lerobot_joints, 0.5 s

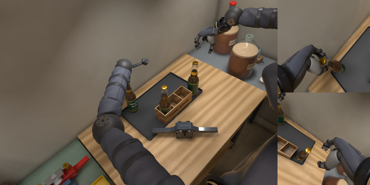R joints 103 57 -109 84 88 -47 17, 647 -338 307, 0 1 -100, 97 22 0, 49, tips 15 15 124, 23 78 125, 6 78 125, -10 40 66, -21 39 60. L joints 80 11 -86 49 59 -54 40, 751 70 226, 0 0 -100, -99 12 0, 19, tips 15 -28 124, 24 -63 125, 6 -61 125, -10 -40 64, -21 -39 57. Torso joints 744. Camera 50 289 944, 63 -25 -74, -49 -86 -13
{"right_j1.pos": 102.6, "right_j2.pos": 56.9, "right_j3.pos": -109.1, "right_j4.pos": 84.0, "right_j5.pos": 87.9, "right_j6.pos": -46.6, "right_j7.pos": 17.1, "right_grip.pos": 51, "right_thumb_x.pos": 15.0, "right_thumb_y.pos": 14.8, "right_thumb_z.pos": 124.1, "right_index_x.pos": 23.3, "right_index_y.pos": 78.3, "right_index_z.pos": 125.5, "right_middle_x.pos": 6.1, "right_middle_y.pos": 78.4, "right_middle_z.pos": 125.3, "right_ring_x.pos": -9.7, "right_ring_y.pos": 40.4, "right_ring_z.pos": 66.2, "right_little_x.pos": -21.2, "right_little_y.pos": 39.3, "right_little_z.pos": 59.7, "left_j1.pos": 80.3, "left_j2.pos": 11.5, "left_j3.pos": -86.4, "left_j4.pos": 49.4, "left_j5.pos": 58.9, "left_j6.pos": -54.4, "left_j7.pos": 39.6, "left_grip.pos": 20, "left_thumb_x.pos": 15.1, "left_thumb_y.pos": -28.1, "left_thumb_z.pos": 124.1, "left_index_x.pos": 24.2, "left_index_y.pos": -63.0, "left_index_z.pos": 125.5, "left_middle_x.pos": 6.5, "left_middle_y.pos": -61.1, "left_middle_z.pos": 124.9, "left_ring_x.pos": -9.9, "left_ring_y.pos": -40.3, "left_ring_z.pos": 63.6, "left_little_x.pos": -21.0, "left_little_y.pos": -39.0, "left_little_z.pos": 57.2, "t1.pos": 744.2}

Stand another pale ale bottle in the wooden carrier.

{"right_j1.pos": 103.7, "right_j2.pos": 55.7, "right_j3.pos": -108.8, "right_j4.pos": 86.4, "right_j5.pos": 85.2, "right_j6.pos": -48.0, "right_j7.pos": 21.7, "right_grip.pos": 51, "right_thumb_x.pos": 15.2, "right_thumb_y.pos": 14.6, "right_thumb_z.pos": 124.1, "right_index_x.pos": 23.2, "right_index_y.pos": 78.1, "right_index_z.pos": 125.6, "right_middle_x.pos": 6.1, "right_middle_y.pos": 78.1, "right_middle_z.pos": 125.6, "right_ring_x.pos": -9.7, "right_ring_y.pos": 40.5, "right_ring_z.pos": 66.3, "right_little_x.pos": -20.6, "right_little_y.pos": 39.3, "right_little_z.pos": 59.3, "left_j1.pos": 81.9, "left_j2.pos": 11.1, "left_j3.pos": -85.6, "left_j4.pos": 50.9, "left_j5.pos": 59.0, "left_j6.pos": -56.7, "left_j7.pos": 40.3, "left_grip.pos": 4, "left_thumb_x.pos": 17.9, "left_thumb_y.pos": -55.6, "left_thumb_z.pos": 114.3, "left_index_x.pos": 21.8, "left_index_y.pos": -49.7, "left_index_z.pos": 120.9, "left_middle_x.pos": 5.7, "left_middle_y.pos": -49.3, "left_middle_z.pos": 119.1, "left_ring_x.pos": -9.8, "left_ring_y.pos": -40.3, "left_ring_z.pos": 58.9, "left_little_x.pos": -20.8, "left_little_y.pos": -40.1, "left_little_z.pos": 52.9, "t1.pos": 744.4}
